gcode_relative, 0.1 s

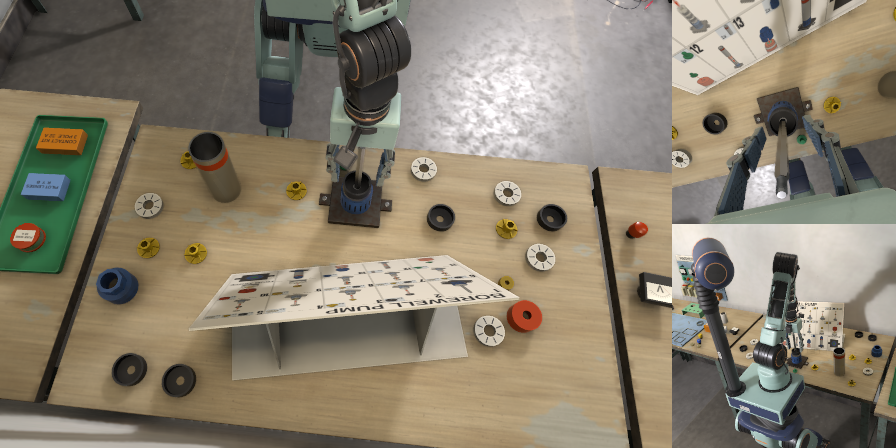R 406 100 115, 0 -1 -100, 0 -100 1, 66. Base. Camera 799 93 784, -40 -3 -92, -10 99 1

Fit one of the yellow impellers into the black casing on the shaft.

G91 G1 X-17.1 Y0.1 Z6.7 A0.0 B-0.2 C0.0 S45.5
